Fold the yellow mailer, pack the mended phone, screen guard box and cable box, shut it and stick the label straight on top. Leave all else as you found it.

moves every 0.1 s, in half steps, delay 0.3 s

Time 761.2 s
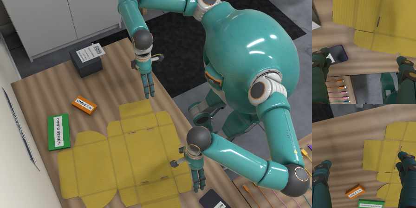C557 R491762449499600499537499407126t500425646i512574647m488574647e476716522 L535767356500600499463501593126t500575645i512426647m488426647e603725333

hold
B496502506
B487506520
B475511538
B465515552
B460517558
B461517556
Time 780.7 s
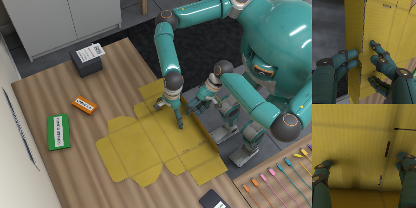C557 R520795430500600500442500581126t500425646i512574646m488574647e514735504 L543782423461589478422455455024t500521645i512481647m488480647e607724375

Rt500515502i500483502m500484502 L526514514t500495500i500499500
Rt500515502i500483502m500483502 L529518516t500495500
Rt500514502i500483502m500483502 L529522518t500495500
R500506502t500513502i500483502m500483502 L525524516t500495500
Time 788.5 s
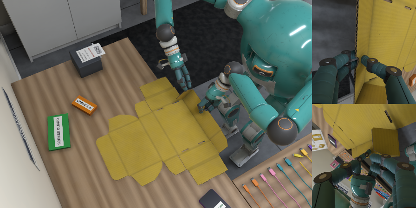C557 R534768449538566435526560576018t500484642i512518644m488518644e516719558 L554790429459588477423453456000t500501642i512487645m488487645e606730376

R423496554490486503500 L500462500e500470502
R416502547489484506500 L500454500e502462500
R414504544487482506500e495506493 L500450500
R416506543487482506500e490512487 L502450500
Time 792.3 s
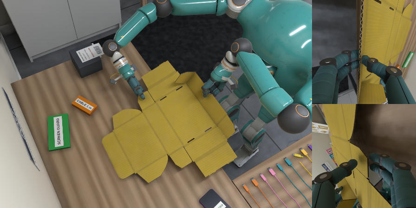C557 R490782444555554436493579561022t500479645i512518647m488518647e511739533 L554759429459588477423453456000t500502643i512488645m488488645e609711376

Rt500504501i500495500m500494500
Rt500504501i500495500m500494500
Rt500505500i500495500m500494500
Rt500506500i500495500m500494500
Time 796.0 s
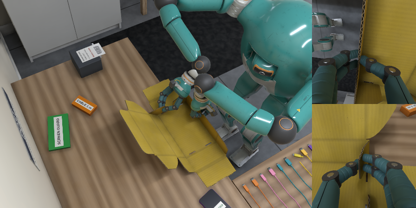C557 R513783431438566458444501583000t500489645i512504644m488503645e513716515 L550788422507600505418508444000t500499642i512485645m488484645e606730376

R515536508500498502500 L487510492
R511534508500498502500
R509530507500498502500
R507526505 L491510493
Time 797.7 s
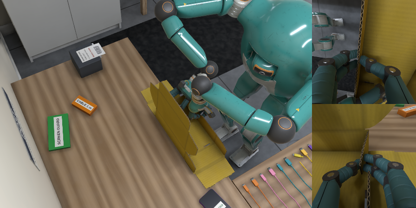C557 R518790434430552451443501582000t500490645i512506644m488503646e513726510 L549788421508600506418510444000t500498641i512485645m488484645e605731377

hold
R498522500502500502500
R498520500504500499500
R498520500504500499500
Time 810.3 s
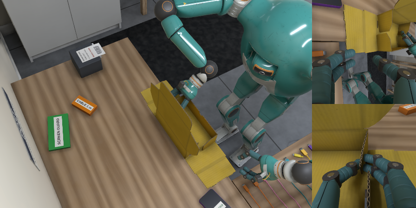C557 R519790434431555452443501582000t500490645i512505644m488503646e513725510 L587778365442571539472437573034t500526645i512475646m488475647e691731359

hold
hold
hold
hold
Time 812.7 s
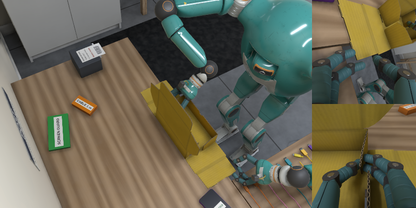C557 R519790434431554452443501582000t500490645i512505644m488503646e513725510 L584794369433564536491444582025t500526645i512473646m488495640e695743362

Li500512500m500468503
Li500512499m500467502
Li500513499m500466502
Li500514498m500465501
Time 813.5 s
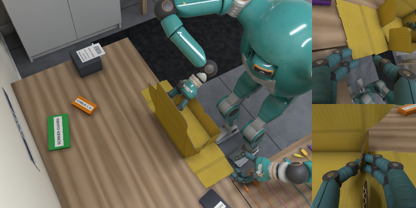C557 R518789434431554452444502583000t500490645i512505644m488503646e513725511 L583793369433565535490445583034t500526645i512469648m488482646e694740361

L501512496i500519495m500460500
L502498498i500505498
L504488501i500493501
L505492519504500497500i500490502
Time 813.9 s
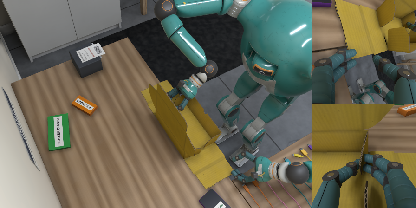C557 R518789434431554452444502583000t500490645i512505644m488503646e513725510 L583792369432565535490445583032t500526645i512477647m488477647e694740361

L508496537505500495500i500492502m500484499
L511502547505500493500m500494499
L509504545505498493500m500504500
L506502542505498495500m500514501
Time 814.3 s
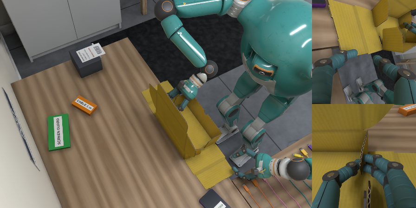C557 R518789434431554451443502582000t500490645i512505644m488503646e513725510 L584789373433566535489445583044t500526645i512478646m488451647e695737361

L505500534503500495500i500499500m500522500
L503500518m500522500
Lm500516499
hold
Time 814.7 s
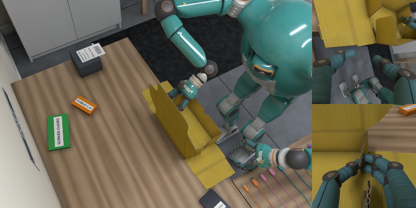C557 R518789433431554451443502582000t500490645i512505644m488503646e513725510 L586789382436567537486442581043t500526645i512476647m488455647e695733361

hold
hold
hold
hold
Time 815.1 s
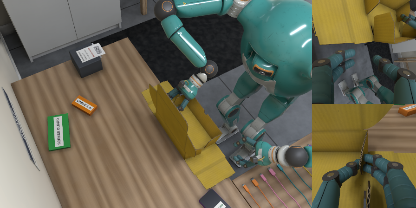C557 R518789433431554451443502582000t500490645i512505644m488503646e513725510 L586789384437568537486442580034t500526645i512475647m488474647e695732361

hold
R496510501504500497500 L499496520
R496510501505500495500 L497488543
L494484556498498500500
R496510501505500495500 L491484560
L485486563
R496510501505502495500 L475490562500500498500
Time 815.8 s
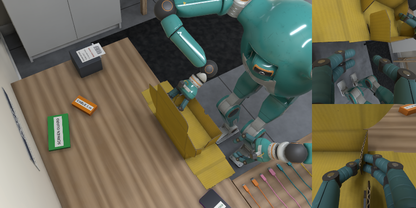C557 R518789433432555452443502582000t500490645i512505644m488503646e513724511 L586788388437568537486442580034t500526645i512475647m488475647e695731361

L466494558
L460498553500500500500
L464500542
L470500531
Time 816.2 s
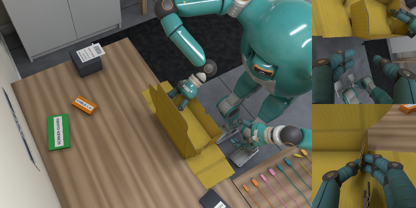C557 R518789433433557452443502582000t500490645i512505644m488503646e513724511 L584785400436568536485443581034t500526645i512475647m488475647e690734359

L474500514
L478502499
L479502493
L478502491
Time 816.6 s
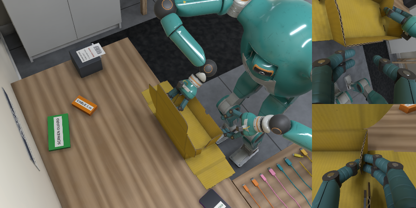C557 R518789433433557453444503583000t500490645i512505644m488503646e513723511 L575785411436568536485443581034t500526645i512475647m488475647e679746357

L478500491
L481500493
L487500496
Li500501500
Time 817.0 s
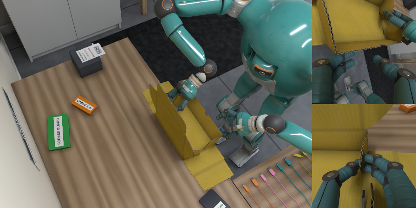C557 R518789433433557453444503583000t500490645i512505644m488503646e513723511 L570785411436568536485443581034t500526645i512475647m488475647e674749357

hold
hold
L508492511507490483500t500503500i500498500m500497500
L516482524515478465500
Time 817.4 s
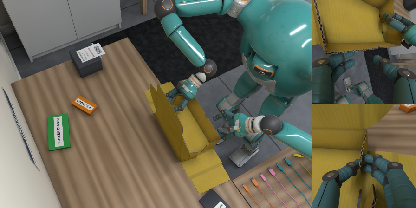C557 R518789433433557453444503583000t500490645i512505644m488503646e513724511 L568785410436568536484443581035t500526645i512474647m488475647e672750357

Rt500527483m500482489 L514480526518466459500m500498500
L507482519518454457500
L495484509514444461500
L486488502511438466500
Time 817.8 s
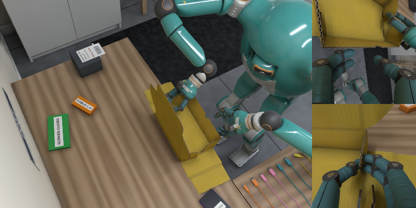C557 R518789433433557453444503583000t500490645i512505644m488503646e513724511 L570783412442574535471442576038t500528645i512473647m488473647e668749357

L481492497511434468500
L480492499510432470500
L481494509506432475500
L483500519503430479500
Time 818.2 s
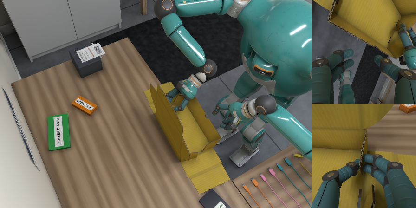C557 R518789433433557453444503583000t500490645i512505644m488503645e513724511 L570780415453586523429449549040t500529645i512472647m488472647e653748357

L482502527499430482500
L482502529498430484500e406476537
L486502526498440486500e426454530
L489502520498452490500e447448522
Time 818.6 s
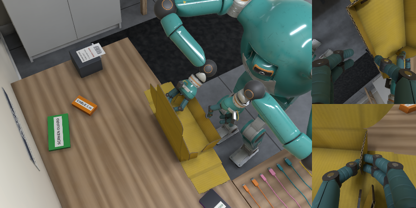C557 R518789433433557453444503583000t500490645i512505644m488503645e513724511 L566779416463593505407463502040t500529645i512472647m488472647e635747361

L493502509499472494500e470468515
L496502503e489490506
hold
hold
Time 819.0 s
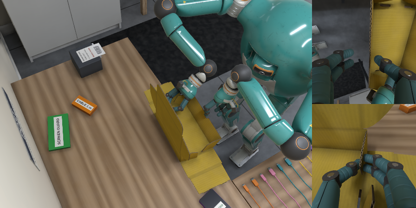C557 R518789433433557453444503583000t500490645i512505644m488503645e513723511 L563779421474596489412472461040t500529645i512472647m488472647e618739368

hold
hold
L491514493498502502500t500495500i500505500m500505500
Ri500480490m500483490 L482528491499502504500
L478534489499502506500t500495500i500505500m500505500
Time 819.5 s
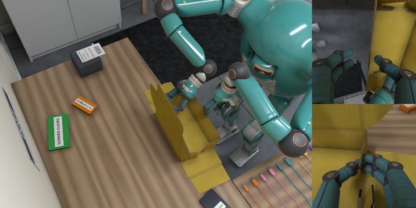C557 R518789433433557453444503583000t500490645i512505644m488503645e513723511 L562779422475596488414473458040t500529645i512472647m488472647e617738368

R498510502 L476534488497502507500t500495500i500505500m500505500
L476532490497502507500t500495500i500505500m500505500
L480528491499502504500t500495500i500505500m500505500
L487516494499502504500t500495500i500505500m500505500
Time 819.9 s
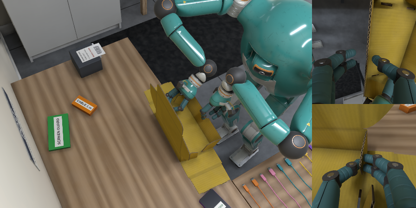C557 R518789433433557453444503583000t500490645i512505644m488503646e513723511 L559785420472595487414469459030t500524645i512477647m488477647e617740368

L495506497t500495500i500505500m500505500
Lt500495500i500505500m500505500
Lt500495500i500505500m500505500
Lt500495500i500505500m500505500
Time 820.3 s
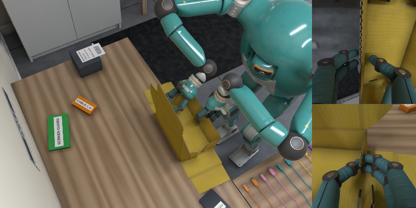C557 R518789433433557453444503583000t500490645i512505644m488503646e513723511 L555790418469594486414466461018t500518645i512483647m488483647e618744368

Lt500495500i500505500m500505500
Lt500495500i500506500m500505500
Lt500495500i500506500m500505500
Lt500499500i500502500m500501500
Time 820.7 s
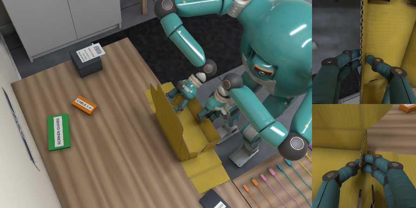C557 R518789433433557453444503583000t500490645i512505644m488503646e513723511 L555790418469594486414466461008t500513645i512488647m488488647e618744368

Lt500490495i500509496m500509496
Lt500480488i500517491m500516491
R496510503 L498500502501498496500t500474483i500522487m500522488
R497510505 L497498507503498493500
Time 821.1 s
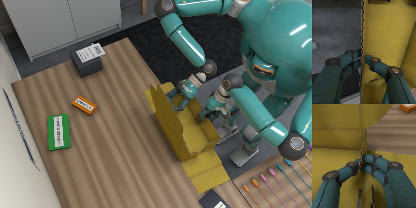C557 R518789433433557453444503583000t500490645i512505644m488503646e513723511 L555790418469594486414466461000t500508646i512491648m488491647e618744368

Lt500475484i500522488m500521489
hold
hold
R496510503 L497498505503498493500
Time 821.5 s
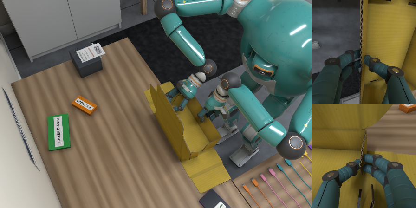C557 R518789434433557453444503583000t500490645i512505644m488503646e513723512 L555790419472595487414469460000t500506644i512492646m488492646e617744369

R495510505 L493496507506494489500
R495510507 L489496510506494487500
R495512509 L487496510506494485500
R495510509 L485494510508494485500
R494510511 L483494511510494484500
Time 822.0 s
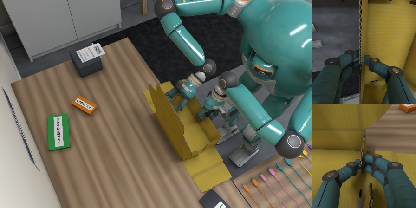C557 R518789434433558453444503583000t500490645i512505644m488503646e512723512 L555789419476596488414473457000t500506644i512492646m488492646e615743370

R496510511 L483498509510494484500
R496510511 L481500507508492485500
R497510509 L481500505508492487500
R497510509 L481500505508494487500
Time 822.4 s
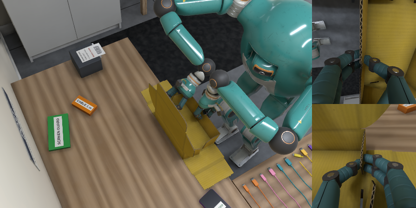C557 R517790435433557453444503583000t500490645i512505644m488504646e512723514 L553788422488599493413486452000t500506644i512492646m488492646e610743374

R499510508 L484500504508494487500e484490515
R499512508 L487500506508494489500e485484510
L489500506507494493500e489484508
R501510508 L493500505505496495500t500476485m500523488e491488505
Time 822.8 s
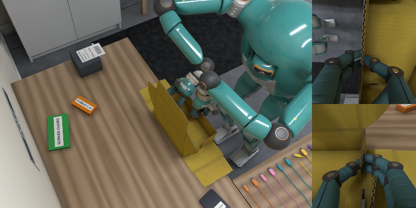C557 R516790437433557453444502583000t500490645i512505644m488504646e512723515 L550789423500600499415500447000t500506644i512492646m488492646e606743378

R501510506 L492498503502498498500
hold
hold
L496498499
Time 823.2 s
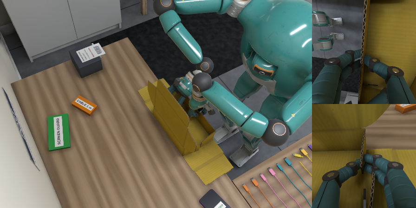C557 R515790437433557453444503583000t500490645i512505644m488504646e512723516 L549788424507600504417508445000t500506644i512492646m488492646e604740379

hold
R503516504502500500500
R503520504501500504500
R503522504501500504500
R503522504503500504500i500481491m500481489
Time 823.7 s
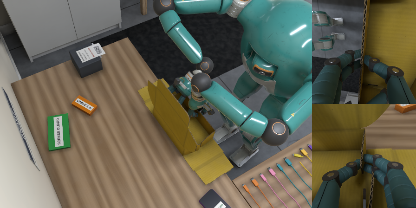C557 R515790437433557452444503583000t500490645i512505644m488504646e512724517 L549789425508600505417509444000t500506644i512492646m488492646e604739379

hold
hold
hold
Lt500488494i500512495m500512495
Lt500499500i500501500m500501500
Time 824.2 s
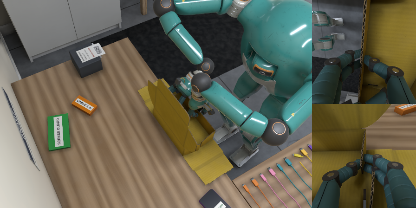C557 R515790437431554452444502583000t500490645i512505644m488504646e512725516 L549789425508600505417509444000t500506644i512492646m488492646e604739379

L494494499t500501500i500499500m500499500
L496492499t500503500i500498500m500498500
L496492501t500504499i500497499m500498499
L498488498t500509500i500493499m500494499
L500472498t500516501i500485499m500485499
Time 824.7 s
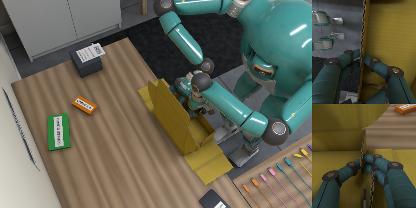C557 R515790437431555452444502583000t500490645i512505644m488504646e512725516 L548788424507600505417509444001t500507645i512489648m488489647e604739379

L502456498500502500500t500514501m500484499e499460496
L513452490497514507500t500510501i500492500m500491500e515448481
L525456478495528517500m500498500e533458467
R501522504501500504500 L538472468493542523500
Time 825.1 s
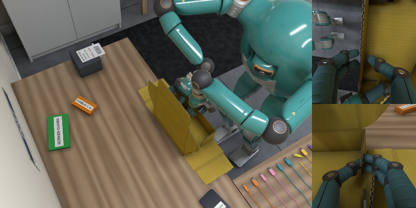C557 R515790437432555452444502583000t500490645i512505644m488504646e512725516 L548783425507600505417509444022t500519645i512480647m488480646e603737379

L543486463492550528500t500501500
L547492460490554530500
L547492460491554532500
L547494460490554530500
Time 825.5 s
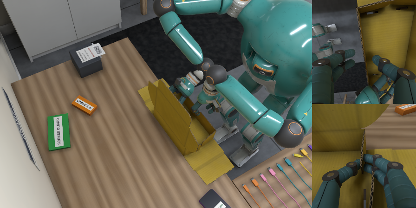C557 R516790437432554451443502582000t500490645i512505644m488504646e512725516 L554775419493600500406494466034t500525645i512475647m488474646e610729373

L544496459490554530500e607514459
L540504457490554530500e620516463
L537512454490554530500e633506471
L535518452491554532500e641494484
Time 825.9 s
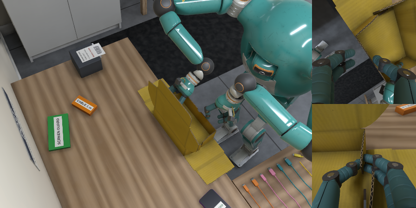C557 R516790437432554451443503582000t500490645i512505644m488504646e512725516 L564773411470595500405470508034t500526645i512475647m488475646e630729361

L533520450489554532500
L533522452490554530500
L531522455490554530500
L524524456492548528500
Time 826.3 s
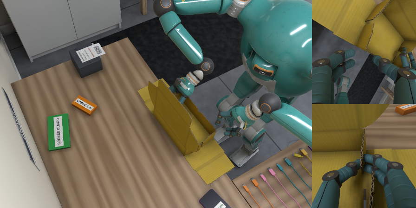C557 R516790437432554451443503582000t500490645i512505644m488504646e512725516 L572776401450586510426452546034t500526645i512475647m488475646e659731354

L516528459494542525500
L512530462493538523500
L509528466493532519500
L506524473494526515500
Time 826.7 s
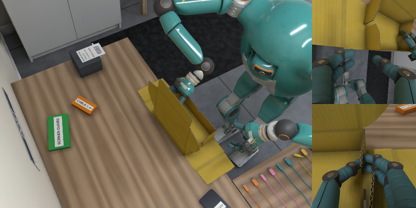C557 R516790437432554451443503582000t500490645i512505644m488504646e512725516 L578781392440576525460444572034t500526645i512475647m488475646e682725357

L502514486495514509500
hold
R499522506
L500500500
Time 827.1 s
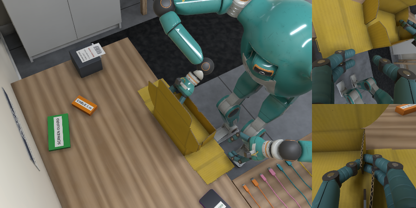C557 R516790437432554451443503582000t500490645i512505644m488504646e512725516 L580786385437569536483443580034t500526645i512475647m488475646e688725359

L505504503
L514518514500496500500
L522532523500494500500
L519540519
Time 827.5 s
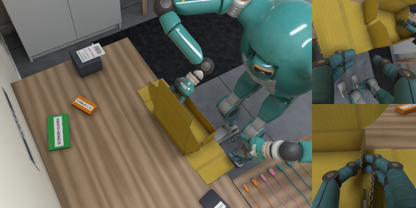C557 R516790437432554451443502582000t500490645i512505644m488504646e512725516 L580786385436569535484444581034t500526645i512475647m488475646e688726359

L510546513502498500500
L501548504502498500500
L491542493e487526494
L477522485e479524493
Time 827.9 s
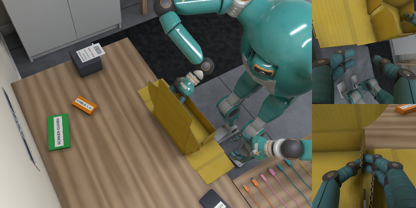C557 R516790437432554451443502582000t500490645i512505644m488504646e512725516 L584792389435569533482444581034t500526645i512475647m488475646e690725359

L468504479e479520493
L470490476
L479480479500500502500
L493464483
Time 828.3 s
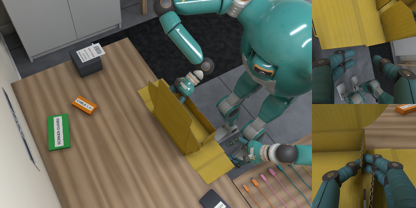C557 R515790437432554451443502582000t500490645i512505644m488504646e512725516 L581800388435568534482443580034t500526645i512475647m488475646e687731358

L505456483500502502500
L511454480
L509454480503502504500
L496450488
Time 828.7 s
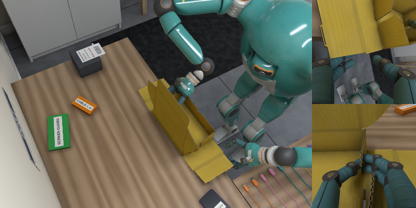C557 R515790437431554452444502583000t500490645i512505644m488504646e512725516 L578794384434567534482443580034t500526645i512475647m488475646e686731358

L484448498
R503524504 L476446512
L471446523500500498500i500503499
R503524504 L468450529503500495500
